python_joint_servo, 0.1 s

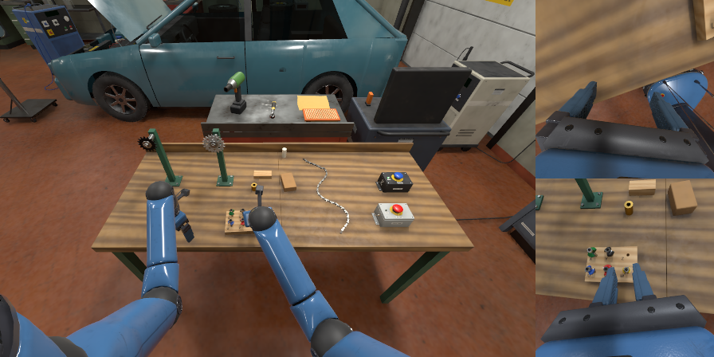R joints -35 20 88 -11 -70 -164, 604 103 123, 61 20 -77, 32 -95 0, 29. L joints 20 22 86 0 -106 133, 539 381 71, 2 1 -100, -46 -89 -2, 94. Torso joints 734. Camera 111 8 822, 70 7 -71, 10 -100 0
right.servo_j([-0.613, 0.357, 1.530, -0.198, -1.216, -2.854])
right.gripper.move(0.029)
left.servo_j([0.347, 0.381, 1.494, 0.001, -1.851, 2.319])
left.gripper.move(0.094)
torso.move(0.734)

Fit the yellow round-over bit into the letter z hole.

right.servo_j([-0.609, 0.367, 1.485, -0.198, -1.182, -2.849])
left.servo_j([0.347, 0.381, 1.493, 0.001, -1.851, 2.319])
